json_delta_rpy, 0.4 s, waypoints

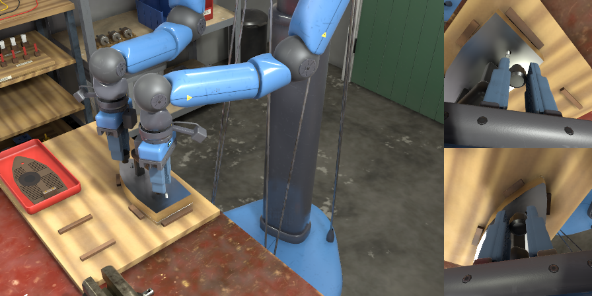R 437 -181 890, 0 0 -100, -95 -32 0, 24. L 475 -28 889, 1 0 -100, 95 32 1, 23. Base. Camera 1129 570 1623, -67 -45 -59, -55 84 -1

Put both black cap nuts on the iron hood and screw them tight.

{"right": {"position": {"x": -13.8, "y": 5.1, "z": -2.8}, "rotation": {"roll": 0.0, "pitch": 0.0, "yaw": 8.0}, "grip": 0.15}, "left": {"position": {"x": -17.4, "y": 4.7, "z": -2.8}, "rotation": {"roll": -0.1, "pitch": 0.5, "yaw": 8.0}, "grip": 0.15}, "base": {"forward": 0.2, "left": -0.2, "turn_left": 0.0}}
